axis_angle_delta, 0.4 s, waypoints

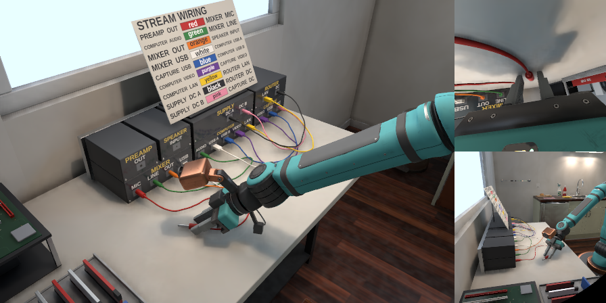R 696 221 17, 61 46 -64, -60 80 0, 29. Camera 201 656 677, 56 -62 -56, -74 -67 0

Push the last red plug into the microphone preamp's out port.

position: 0.0 0.0 0.0; rotation: -0.53 0.62 0.58 0.1; gripper: 0.0
